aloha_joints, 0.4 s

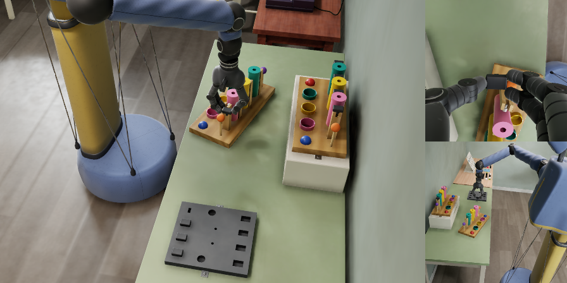R joints 97 61 -115 107 -70 -3 -41, 680 -449 215, 1 0 -100, -100 7 -1, 29, tips 0 -26 176, 15 26 178, -15 25 178. Torso joints 878. Base. Camera 998 -1731 1353, -20 68 -70, 96 28 1
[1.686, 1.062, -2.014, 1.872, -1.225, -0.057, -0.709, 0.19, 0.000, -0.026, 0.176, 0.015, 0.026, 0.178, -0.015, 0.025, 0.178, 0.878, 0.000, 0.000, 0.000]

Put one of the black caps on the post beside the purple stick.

[1.691, 0.923, -1.984, 1.919, -1.245, -0.045, -0.466, 0.09, 0.000, -0.019, 0.174, 0.015, 0.019, 0.176, -0.015, 0.020, 0.176, 0.873, 0.000, 0.000, 0.000]
